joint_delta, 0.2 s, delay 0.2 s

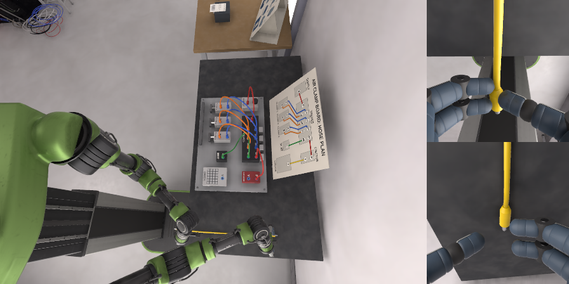R joints -24 33 50 -42 -81 -58, 688 -35 860, 34 9 -94, -11 99 5, 24, tips 0 -21 130, 12 20 130, -12 20 130. L joints -41 -12 106 40 -88 131, 230 -24 844, -33 10 -94, -14 -99 -6, 4, tips 0 9 127, 12 -12 131, -12 -12 132. Torso joints 700. Base. Camera 530 49 2014, -12 33 -94, 99 5 -11

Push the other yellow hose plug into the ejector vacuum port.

R482488521502481507500t500501500i500500500m500499500 L483484514501511513496t500493496i500507496m500509495 B500500500
